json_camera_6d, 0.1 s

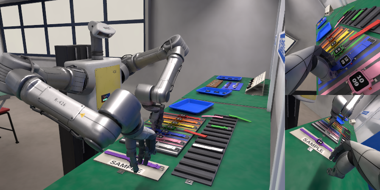R -9 204 667, 1 97 25, 48 -22 85, 29, tips 15 28 134, 26 73 135, 7 73 136, -11 44 71. L 65 162 1098, -7 95 32, -51 24 -83, 16, tips 16 -34 134, 26 -66 136, 7 -67 135, -11 -47 60. Base. Camera 444, -1 -97 -24
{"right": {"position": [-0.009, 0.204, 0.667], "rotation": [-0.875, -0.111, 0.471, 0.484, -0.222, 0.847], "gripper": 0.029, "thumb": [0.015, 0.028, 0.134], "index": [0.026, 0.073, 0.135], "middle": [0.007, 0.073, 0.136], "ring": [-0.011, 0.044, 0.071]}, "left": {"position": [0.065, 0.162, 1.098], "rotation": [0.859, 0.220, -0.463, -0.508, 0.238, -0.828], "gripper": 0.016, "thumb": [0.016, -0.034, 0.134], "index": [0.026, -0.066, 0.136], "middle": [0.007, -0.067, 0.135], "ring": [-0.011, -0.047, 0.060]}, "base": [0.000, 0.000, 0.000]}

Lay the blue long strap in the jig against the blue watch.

{"right": {"position": [-0.009, 0.204, 0.667], "rotation": [-0.875, -0.111, 0.471, 0.484, -0.222, 0.847], "gripper": 0.029, "thumb": [0.014, 0.028, 0.135], "index": [0.026, 0.073, 0.135], "middle": [0.007, 0.073, 0.136], "ring": [-0.011, 0.043, 0.071]}, "left": {"position": [0.065, 0.163, 1.098], "rotation": [0.858, 0.220, -0.464, -0.508, 0.238, -0.828], "gripper": 0.017, "thumb": [0.016, -0.034, 0.134], "index": [0.026, -0.067, 0.136], "middle": [0.007, -0.067, 0.135], "ring": [-0.011, -0.046, 0.060]}, "base": [0.000, 0.000, 0.000]}
